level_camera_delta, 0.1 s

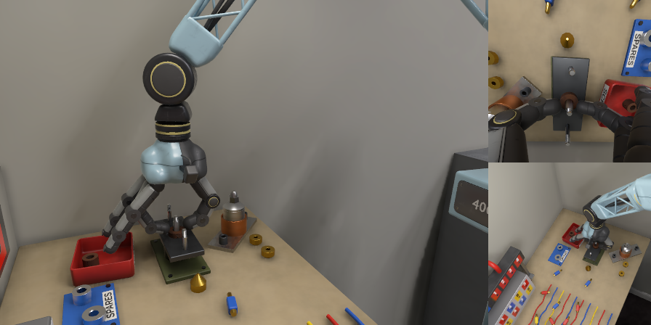R -127 310 587, -3 100 -1, -91 -3 -41, 24, tips 0 -26 158, 30 116 164, 0 22 160, -30 116 164. Camera 368, 0 29 96, 100 0 0

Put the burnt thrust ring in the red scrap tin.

R500498500500500500485t500502499i500498502m500497499r500498500
